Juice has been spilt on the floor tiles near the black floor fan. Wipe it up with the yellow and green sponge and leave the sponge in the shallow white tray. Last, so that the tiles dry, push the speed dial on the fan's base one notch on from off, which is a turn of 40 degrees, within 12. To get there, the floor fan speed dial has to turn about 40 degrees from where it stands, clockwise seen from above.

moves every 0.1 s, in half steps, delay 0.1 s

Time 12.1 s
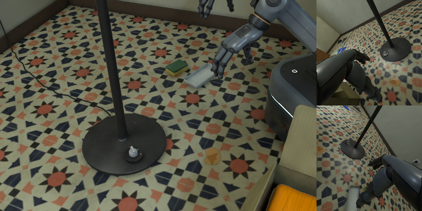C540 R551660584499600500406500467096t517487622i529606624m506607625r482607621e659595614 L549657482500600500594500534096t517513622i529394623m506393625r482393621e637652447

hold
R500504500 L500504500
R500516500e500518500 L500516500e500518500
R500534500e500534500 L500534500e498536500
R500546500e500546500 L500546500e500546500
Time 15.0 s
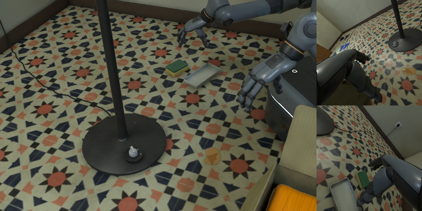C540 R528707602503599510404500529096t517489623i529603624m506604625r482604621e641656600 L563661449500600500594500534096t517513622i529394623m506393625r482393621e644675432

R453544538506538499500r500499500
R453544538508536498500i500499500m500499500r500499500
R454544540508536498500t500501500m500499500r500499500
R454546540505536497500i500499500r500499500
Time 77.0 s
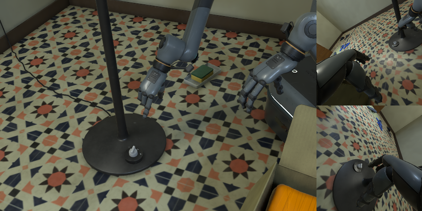C540 R483707502483598513442501419069t517487622i529601625m506544575r487540567e552615578 L563661449500600500594500534096t517513622i529394623m506393625r482393621e645675432

hold
hold
hold
hold
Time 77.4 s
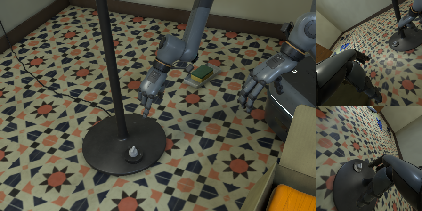C540 R483707502483598513442501419069t517487622i529601625m506544575r487540567e552615578 L563661449500600500594500534096t517513622i529394623m506393625r482393621e645675432

hold
hold
hold
hold
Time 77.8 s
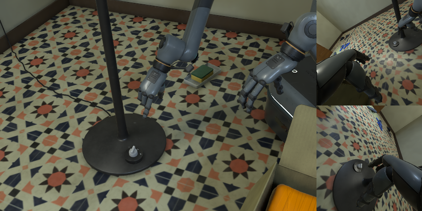C540 R483707502483598513442501419069t517487622i529601625m506544575r487540567e552615578 L563661449500600500594500534096t517513622i529394623m506393625r482393621e645675432

hold
hold
hold
hold
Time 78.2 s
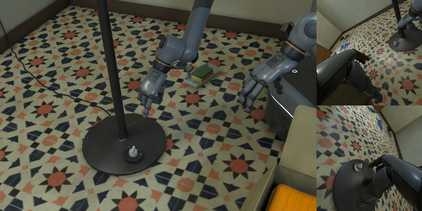C540 R483707502483598513442501419069t517487622i529601625m506544575r487540567e552615578 L563661449500600500594500534096t517513622i529394623m506393625r482393621e645675432

hold
hold
hold
hold
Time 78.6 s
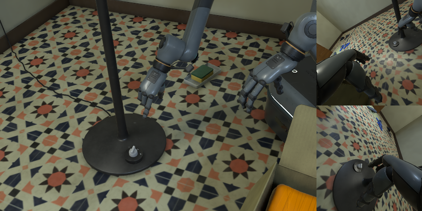C540 R483707502483598513442501419069t517487622i529601625m506544575r487540567e552615578 L563661449500600500594500534096t517513622i529394623m506393625r482393621e645675432

hold
hold
hold
hold
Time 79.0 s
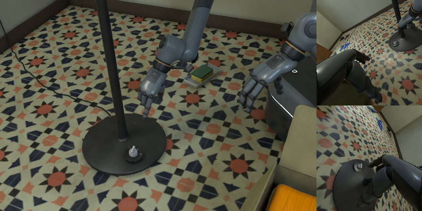C540 R483707502483598513442501419069t517487622i529601625m506544575r487540567e552615578 L563661449500600500594500534096t517513622i529394623m506393625r482393621e645675432

hold
hold
hold
hold
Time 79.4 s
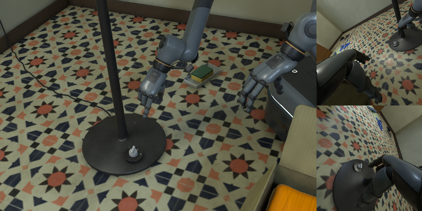C540 R483707502483598513442501419069t517487622i529601625m506544575r487540567e552615578 L563661449500600500594500534096t517513622i529394623m506393625r482393621e645675432

hold
hold
hold
hold
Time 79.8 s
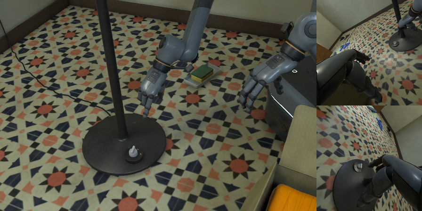C540 R483707502483598513442501419069t517487622i529601625m506544575r487540567e552615578 L563661449500600500594500534096t517513622i529394623m506393625r482393621e645675432

hold
hold
hold
hold
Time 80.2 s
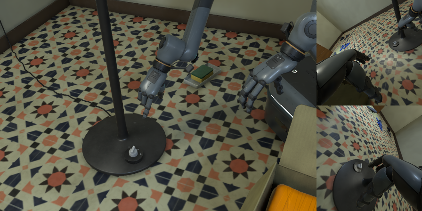C540 R483707502483598513442501419069t517487622i529601625m506544575r487540567e552615578 L563661449500600500594500534096t517513622i529394623m506393625r482393621e645675432

hold
hold
hold
hold
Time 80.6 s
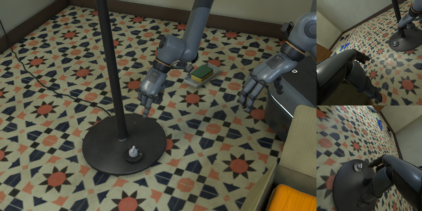C540 R483707502483598513442501419069t517487622i529601625m506544575r487540567e552615578 L563661449500600500594500534096t517513622i529394623m506393625r482393621e645675432

hold
hold
hold
hold
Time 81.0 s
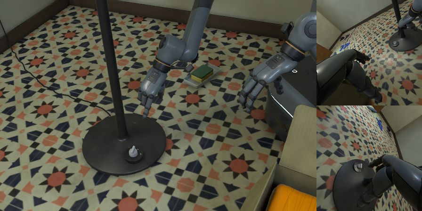C540 R483707502483598513442501419069t517487622i529601625m506544575r487540567e552615578 L563661449500600500594500534096t517513622i529394623m506393625r482393621e645675432

done
